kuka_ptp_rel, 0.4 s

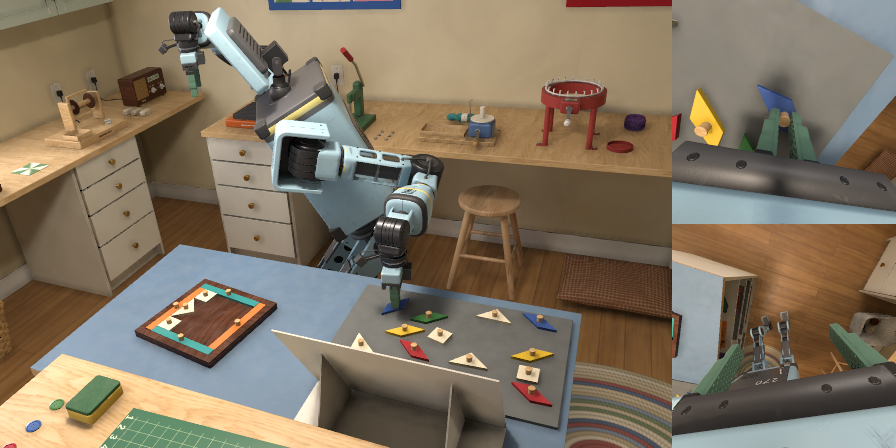R joints 156 38 -81 98 -52 115 -109, 390 -185 447, 0 0 -100, 0 -100 0, 110. L joints -50 1 81 122 -106 89 -76, -113 556 32, 0 -1 -100, -34 -94 1, 13. Torso joints 401. Base. Camera 110 1813 971, -6 -87 -48, -99 11 -8

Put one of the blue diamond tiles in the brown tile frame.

R: PTP_REL {A1 0.08, A2 -0.11, A3 0.02, A4 -0.14, A5 0.02, A6 0.06, A7 0.01}
L: PTP_REL {A1 -1.03, A2 3.74, A3 5.42, A4 4.43, A5 4.52, A6 5.29, A7 14.17}
L: GRIP(0.4)
